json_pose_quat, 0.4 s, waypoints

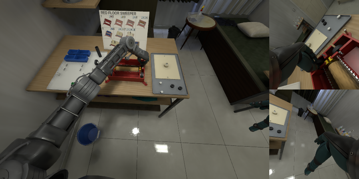R 450 -410 1077, -1 0 -100, 96 -29 -1, 96, tips 15 -12 123, 21 106 124, 4 106 125, -13 107 122. L 752 130 914, 29 6 -95, -23 97 0, 10, tips 14 -34 124, 24 -59 126, 6 -58 126, -10 -43 56. Base. Head 19 61. Camera 222 21 1444, 45 15 -88, 32 -95 0
{"right": {"position": [0.450, -0.410, 1.077], "rotation": [0.001, -0.804, -0.594, 0.004], "gripper": 0.096, "thumb": [0.015, -0.012, 0.123], "index": [0.021, 0.106, 0.124], "middle": [0.004, 0.106, 0.125], "ring": [-0.013, 0.107, 0.122]}, "left": {"position": [0.752, 0.130, 0.914], "rotation": [0.150, -0.113, 0.982, 0.015], "gripper": 0.010, "thumb": [0.014, -0.034, 0.124], "index": [0.024, -0.059, 0.126], "middle": [0.006, -0.058, 0.126], "ring": [-0.010, -0.043, 0.056]}, "base": [0.000, 0.000, 0.000], "head": [0.324, 1.071]}

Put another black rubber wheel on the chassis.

{"left": {"position": [0.752, 0.130, 0.910], "gripper": 0.000, "thumb": [0.014, -0.043, 0.122], "index": [0.023, -0.054, 0.124], "middle": [0.006, -0.053, 0.124]}}
